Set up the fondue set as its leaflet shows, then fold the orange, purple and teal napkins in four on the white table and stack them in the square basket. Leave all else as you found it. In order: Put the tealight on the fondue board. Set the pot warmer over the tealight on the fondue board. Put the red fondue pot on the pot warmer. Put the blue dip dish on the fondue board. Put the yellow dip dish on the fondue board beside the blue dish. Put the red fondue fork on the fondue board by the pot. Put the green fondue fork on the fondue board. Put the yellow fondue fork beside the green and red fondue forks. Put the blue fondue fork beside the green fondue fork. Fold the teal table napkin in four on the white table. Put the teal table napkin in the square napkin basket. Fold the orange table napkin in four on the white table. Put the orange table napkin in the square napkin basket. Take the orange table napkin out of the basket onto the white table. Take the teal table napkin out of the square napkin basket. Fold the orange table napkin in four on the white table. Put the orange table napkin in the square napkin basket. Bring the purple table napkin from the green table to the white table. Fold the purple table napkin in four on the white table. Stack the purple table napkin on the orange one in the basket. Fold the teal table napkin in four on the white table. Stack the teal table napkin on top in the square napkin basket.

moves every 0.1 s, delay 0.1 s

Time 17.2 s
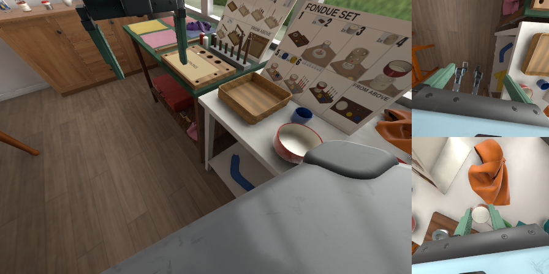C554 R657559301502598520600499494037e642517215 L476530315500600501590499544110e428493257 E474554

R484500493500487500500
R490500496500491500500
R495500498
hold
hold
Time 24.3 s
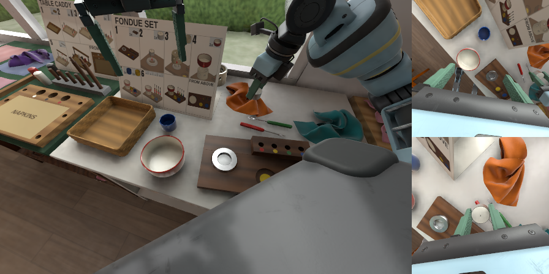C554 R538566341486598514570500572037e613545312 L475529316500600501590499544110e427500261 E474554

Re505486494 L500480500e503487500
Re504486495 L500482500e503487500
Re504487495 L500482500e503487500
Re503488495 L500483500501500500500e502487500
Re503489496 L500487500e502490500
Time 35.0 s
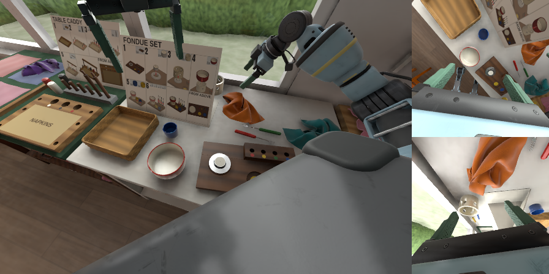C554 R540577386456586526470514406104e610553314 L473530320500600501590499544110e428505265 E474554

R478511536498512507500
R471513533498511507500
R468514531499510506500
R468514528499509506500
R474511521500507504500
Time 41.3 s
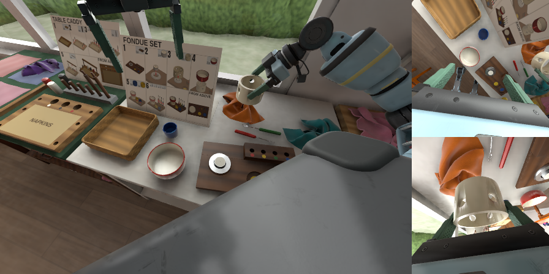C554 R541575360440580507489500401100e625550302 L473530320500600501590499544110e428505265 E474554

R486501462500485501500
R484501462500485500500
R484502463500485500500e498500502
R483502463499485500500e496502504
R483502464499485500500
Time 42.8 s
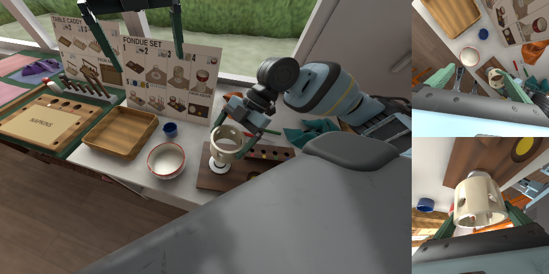C554 R514583302453580462563500422100e612562309 L473530320500600501590499544110e428505265 E474554

R496515493
R499508498
hold
hold
hold
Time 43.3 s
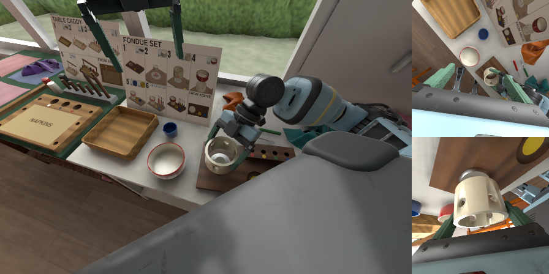C554 R511590298455580460567500426100e609566309 L473530320500600501590499544110e428505265 E474554

R500502500
R501506500
R501509501
R501511501
R500511501
R500511500
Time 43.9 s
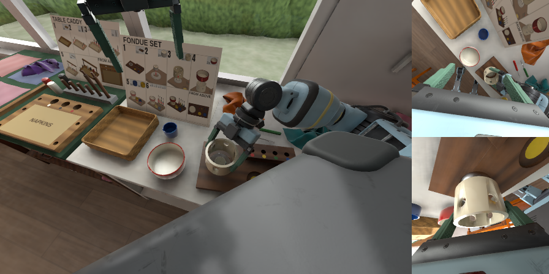C554 R511594298455580460567500425100e610567308 L473530320500600501590499544110e428505265 E474554

R500511500
R500511500
R500509500
R500506500
hold
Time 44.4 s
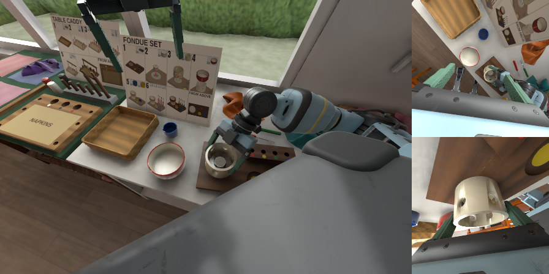C554 R511600298455580460567500425100e611569306 L473530320500600501590499544110e428505265 E474554

hold
hold
R500504500500500500510
R500502500
R500499500
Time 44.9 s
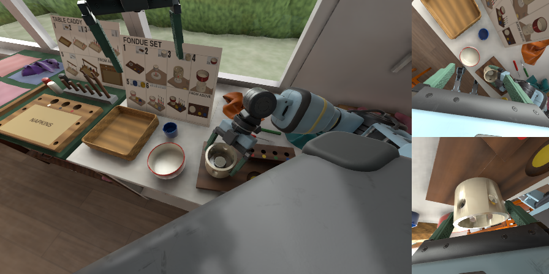C554 R511601298455580459567500426110e611569306 L473530320500600501590499544110e428505265 E474554

hold
hold
R500499500
hold
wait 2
R502489502 L498506498500502500496e495498498
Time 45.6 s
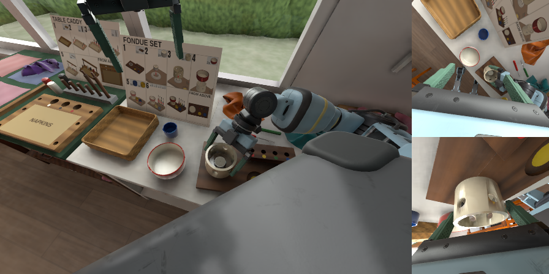C554 R511600298455580460567500425110e611569306 L473530320500600501590499544110e428505265 E474554

R505478505e503487505 L496513497499505500489e490497495
R509470508501499499500 L492519495499507500500e485497494
R512467510503497499500 L491524494499509500494e482498492
R514471513506493499500 L490526493500510500500e480505494
R516478514508489498496 L489525492500509500494e480511496
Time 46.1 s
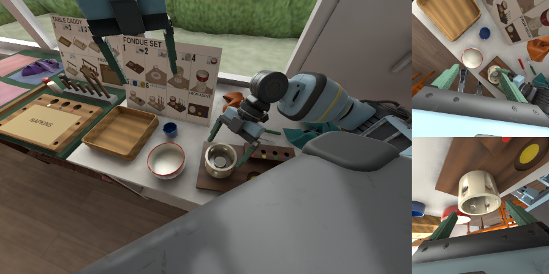C554 R515588302456581461568501427110e612563309 L470537318500600500594500534093e422504263 E474554

R516482516510488498500 L489524492500509500500e481511496
R516485517510487497500 L489524492500509500494e482512496
R517487518510487497500 L489523492500509500500
R517488518511487498496 L489524492500509500494
R516489518511488498500 L490523492499509500500
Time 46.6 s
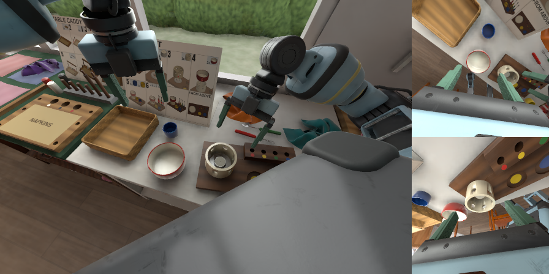C554 R523579309467588466581509443106e612557311 L465549315500600500598500519081e412510260 E474554

R515491518511488497500 L491523492499509500495
R514492517510488497500 L492523493500509499500
R513494515510487497496 L492522494500508500496
R512494514508486498500e502490501 L493521495500507500500
R511495514506485497497e502488502 L494521495500507500496
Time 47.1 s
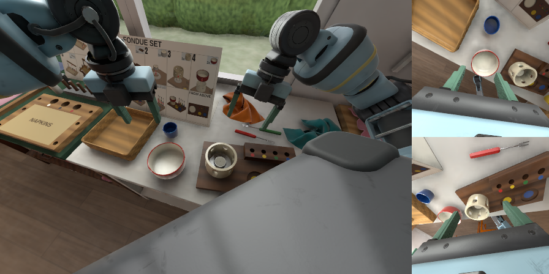C554 R532573320478595479594515468098e612553312 L460563310500600500600500501066e404518258 E474554

R511495514506485497500e501486502 L494521495500507500500
R510495513506485497500e501486502 L494521495500506500496
R510495512506485497500e502487501 L495520495500506500500
R509496512506485497496e501488501 L496520495500506500496
R509496512506485497500e500488501 L496519496500506500500
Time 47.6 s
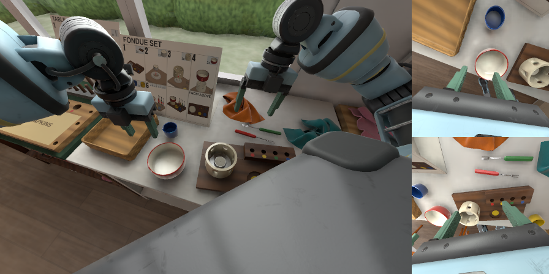C554 R537571327488598485599512497095e613545313 L457574308500600500599500489058e400524256 E474554

R508497512505485497500e500489501 L495520496500506500496
R508497512505485497500e500492501 L496519496500506500500
R507498511506485497495e501493500 L497518496500506500497
R507498511506485497500e501496500 L497518497500506500500
R505498510506486497500e501496500 L497517498500506500500
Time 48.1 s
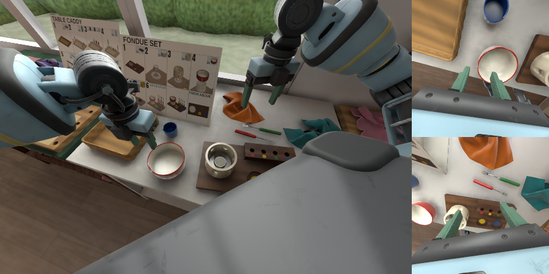C554 R541569333495600492597506524086e613540313 L455584306500600500598500479047e397529255 E474554

R504500508504489498500e500497500 L498514498500504500500
R502499505503492499500e502496499 L499508499500503500500
R501500503 L500504499
L501501499500500500497
L500500500500500500497
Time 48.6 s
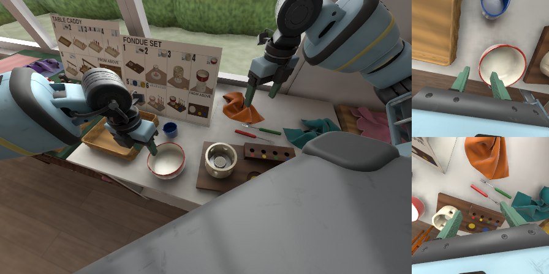C554 R544569337500600500590500544086e613539313 L453591305500600500596500470047e396533254 E474554

hold
L500500500
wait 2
L500505503
L499510505500500500495
L499515505
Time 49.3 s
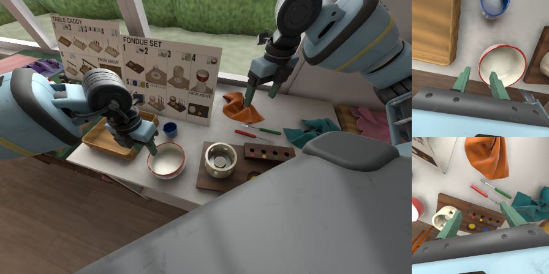C554 R544569337500600500590500543086e613539313 L453592305500600500596500470044e396533254 E474554

L499519504500500500494
L500521502
L500520501500500500497
L500516500
L499510500
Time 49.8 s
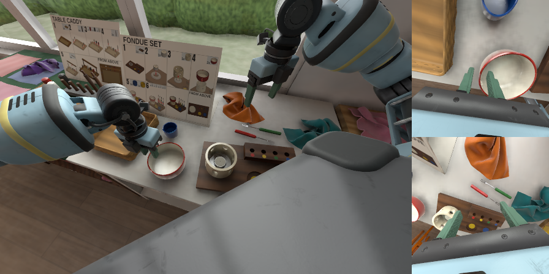C554 R544569337500600500590500543086e613539313 L453601307500600500596500470030e397539255 E474554

L500505500
hold
L500500500
hold
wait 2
L500500500500500500470
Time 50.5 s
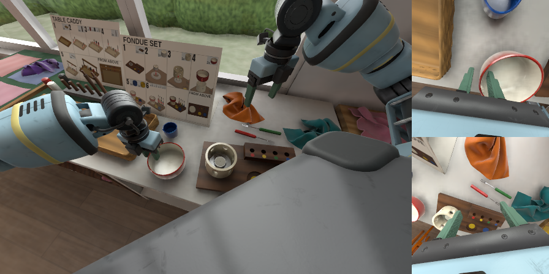C554 R544569337500600500590500543086e613539313 L453604307499600500596500470030e397540255 E474554

hold
hold
hold
hold
R500500500
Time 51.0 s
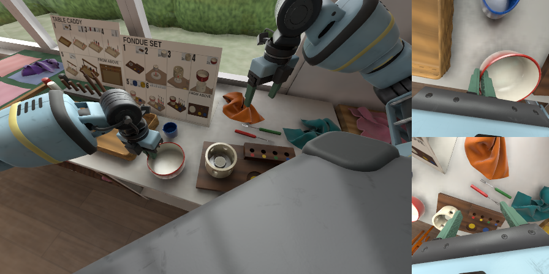C554 R543569337500600500590500543086e613539314 L453604307501600499595499470006e397540255 E474554

hold
hold
L499493501
L499482501
L502469501501500500500
L503461501
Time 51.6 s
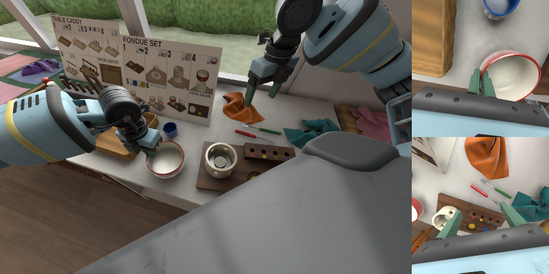C554 R544569337500600500590500543086e613539313 L453601307499600500596501470006e397538255 E474554

L506461501e502478501
L511463501e508477505
L519467501
L526472502
L532480502
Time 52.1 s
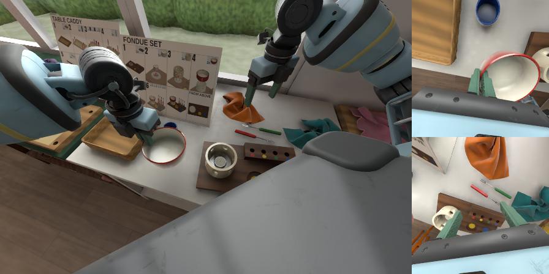C554 R544568337500600500590500543086e613538313 L457583307500600500596501471006e400527257 E474554

L536487502
L538492501
L538495500
L538497499
L537498499
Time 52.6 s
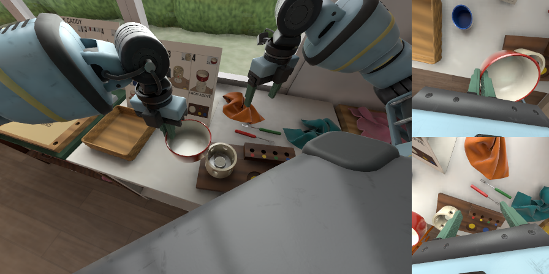C554 R544569337500600500590500543086e613539313 L475575308499600500596500471006e414524265 E474554

L529498500
L519498500
L509499500
hold
hold
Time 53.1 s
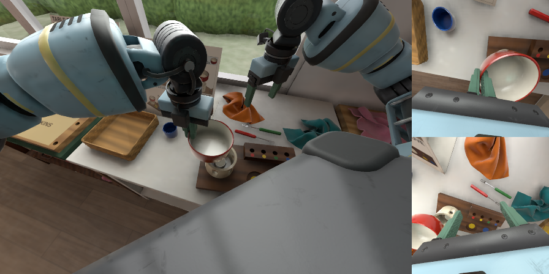C554 R544569337500600500590500543086e613539313 L490575308500600500596500471006e424524269 E474554

hold
L504499498499500499500
L509500496
L513501494499500498500
L515503494
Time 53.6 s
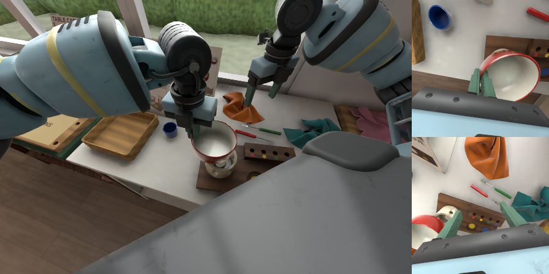C554 R544569337500600500590500543086e613539313 L493575307500600499596500471006e425524270 E474554

L515506494499500497500
L513509495498500497500
L507512497
L502515499
L500512500
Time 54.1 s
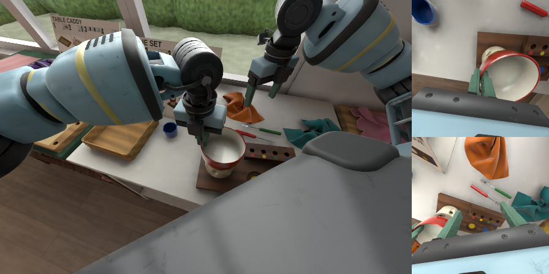C554 R544569337500600500590500543086e613539313 L498580305503600497596496471006e428527271 E474554

L500507500
L501503499
hold
L500499500
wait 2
L500501500
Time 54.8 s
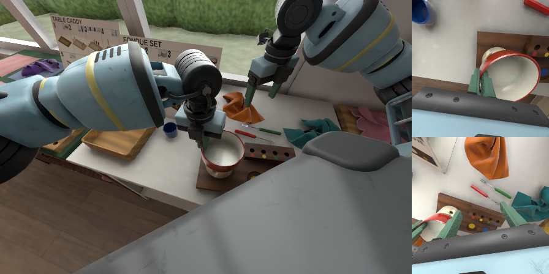C554 R544569337500600500590500543086e613539313 L498584305503600497596496471006e428529271 E474554

L500503500
L500504500
L499504500e500499500
L500503500
L499504500
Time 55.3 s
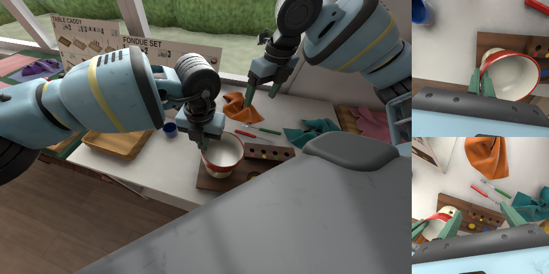C554 R544569337500600500590500543086e613539313 L499585305504600498596495471006e428530271 E474554

hold
hold
L500503500499500502510
L500501500499500502522
L500500500
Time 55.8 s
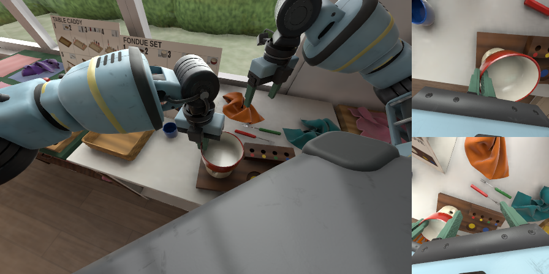C554 R544569337500600500590500543086e613539314 L498586305504600498595495471007e428530271 E474554

hold
L500499499500500500500
hold
hold
hold
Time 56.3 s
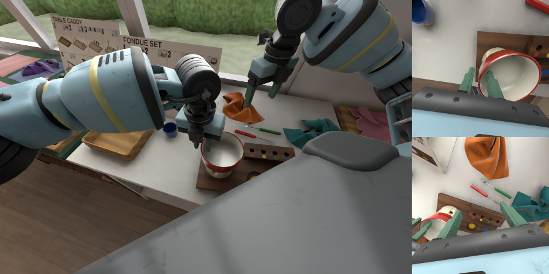C554 R544569337500600500590500543086e613539313 L498586305503600497596496471028e428530271 E474554

L500490500
L499479501500500500506
L498471502
L495471504500500501517
L484481511501500501500
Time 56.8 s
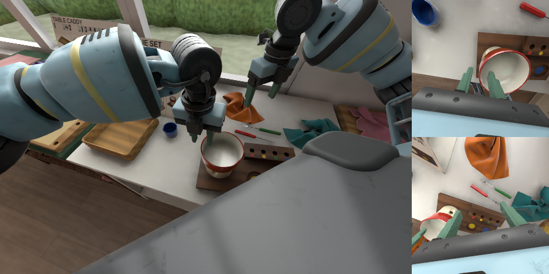C554 R544569337500600500590500543086e613539313 L498576306503600498596496471041e428526271 E474554

L472494519501500501508
L465501524501500502500
L466502525501500502509
L469502526
L470504528501500501508
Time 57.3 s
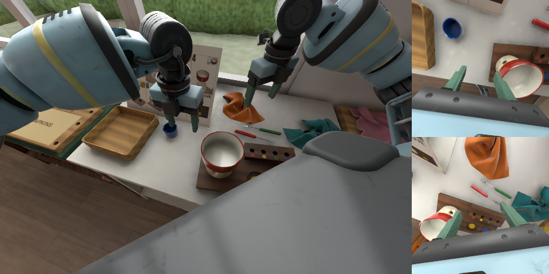C554 R544569337500600500590500543086e613539313 L483574316501600499596499471062e423524269 E474554

L472510528
L476518527500500501507
L480524525
L483528524501500500506
L485531522
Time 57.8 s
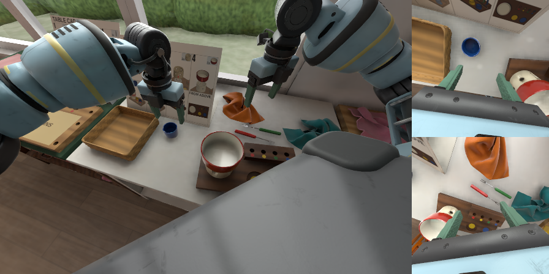C554 R544569337500600500590500543086e613539313 L469582331500600499596500471083e423529270 E474554

L488531520
L492525516
L496517511
L499508505
L499502501500500500503
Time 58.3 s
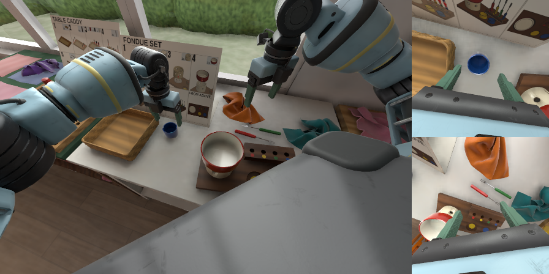C554 R544569337500600500590500543086e613539313 L464595339500600500596500471083e428537271 E474554

hold
hold
hold
hold
L499505501
L498511501500500500496
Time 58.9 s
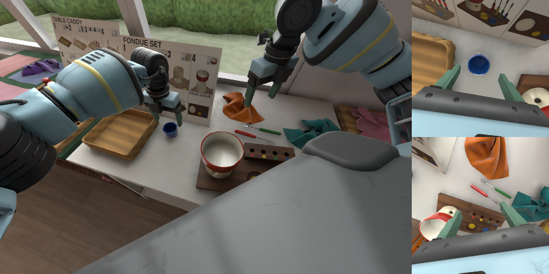C554 R544569337500600500590500543086e613539313 L464595339500600500596500471086e428537272 E474554

L498517501
L498519502500500500493
L499520501
L500519500
L500515500
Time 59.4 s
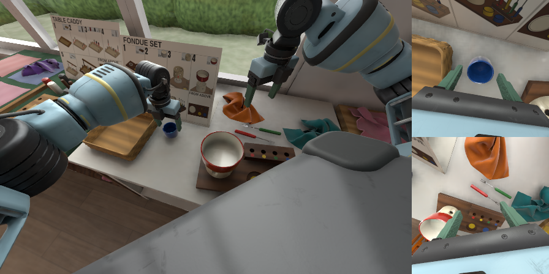C554 R544569337500600500590500543086e613539313 L463605340500600499596500471078e429542272 E474554

L500510500
L500505500
L500502500501500500497
hold
hold
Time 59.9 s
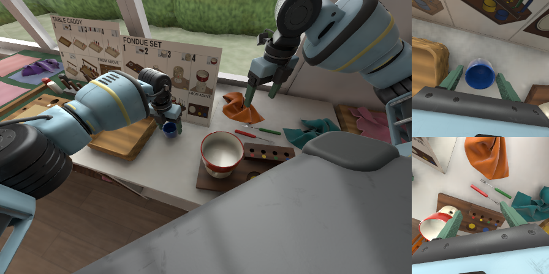C554 R544569337500600500590500543086e613539313 L463608340500600500596500471075e429544271 E474554

hold
hold
L500500500500500500495
hold
L500500500500500500495
hold
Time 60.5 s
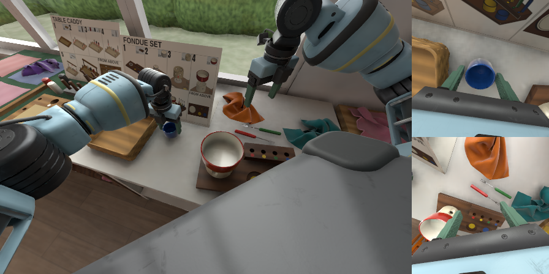C554 R544569337500600500590500543086e613539313 L463608340500600500596500471065e429544271 E474554

L500500500500500500495
hold
L500500500500500500495
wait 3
L500500500500500500495
hold
L500500500500500500504
hold
hold
L500489499500499500500
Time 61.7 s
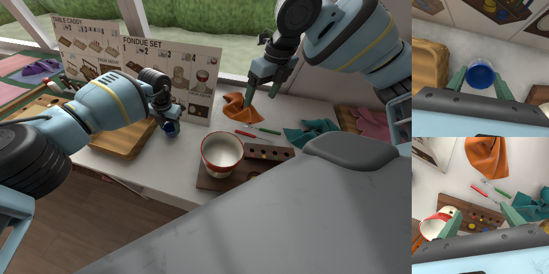C554 R544569337500600500590500543086e613539313 L463608340500600500596500471059e429544271 E474554

L500477499500497500500
L500466497500496500500
L502462494499495500500
L503460492499491500500
L505463488500488500500
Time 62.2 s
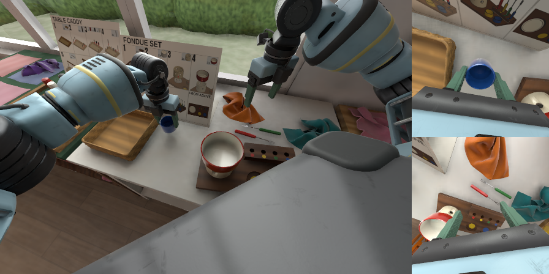C554 R544569337500600500590500543086e613539313 L464595338500600500597500476059e426537271 E474554

L508465483500486500500e489478496
L511468478500485500500e489477495
L514471473499485500500
L516474471499486500500
L518479469499487500500
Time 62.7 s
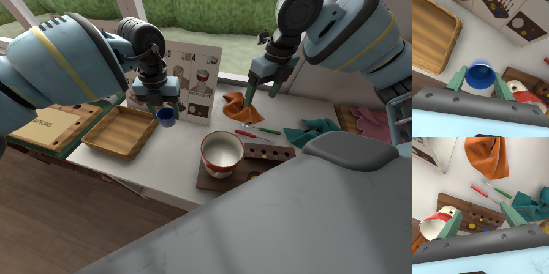C554 R544568337500600500590500543086e613539313 L469577328500600501600500502059e420525268 E474554

L519481467500487500500
L520484465500488500500
L519486466499489500500
L515491474499491500500
L510495483499494499500
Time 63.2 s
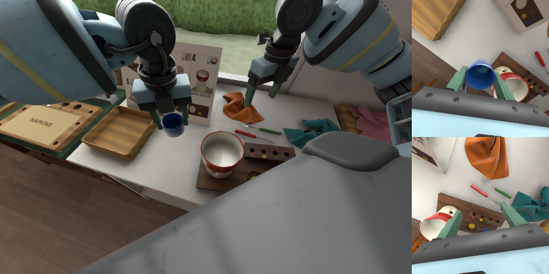C554 R544569337500600500590500543086e613539313 L478568312500600501597500523059e417519266 E474554

L505498492
L502499497500500500500
hold
L500500500
hold
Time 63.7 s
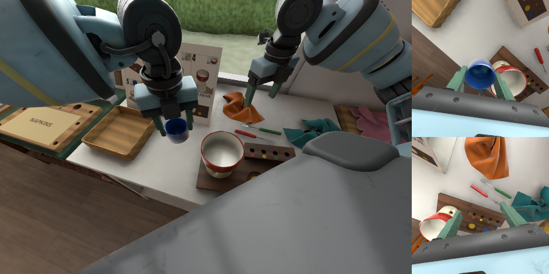C554 R544569337500600500590500543086e613539313 L482566306500600500596500529059e417518265 E474554

B499500494
B498500483
B496500471
B494499459
B492499449
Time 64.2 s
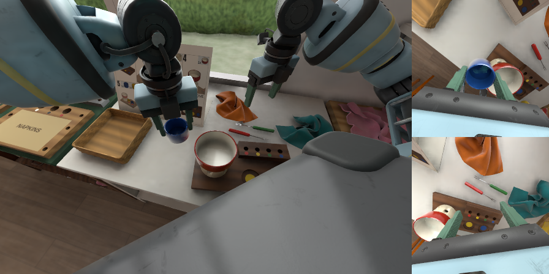C554 R544569337500600500590500543086e611539315 L482566306500600500596500529059e416518264 E474554

B491499440
B490499434
B489499427
B489500424
B488500422
